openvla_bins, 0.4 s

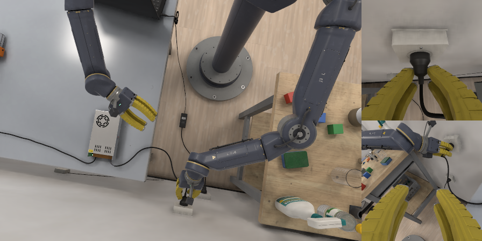R -124 5 917, 72 61 32, -67 53 52, 48. L 17 325 1024, -21 69 69, -98 -16 -13, 19. Camera 1122, 0 -11 -99

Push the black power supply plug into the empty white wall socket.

128 128 128 128 128 128 108 128 132 127 128 128 128 0
